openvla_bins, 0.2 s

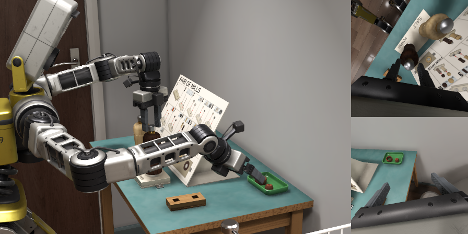R 186 151 1519, 56 46 69, 68 21 -70, 110. L -77 27 1792, 2 95 31, 69 -24 68, 44. Base. Camera 773, -2 -95 -31

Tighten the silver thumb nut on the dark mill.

128 128 128 128 128 128 255 128 129 128 128 128 128 103 128 128 128
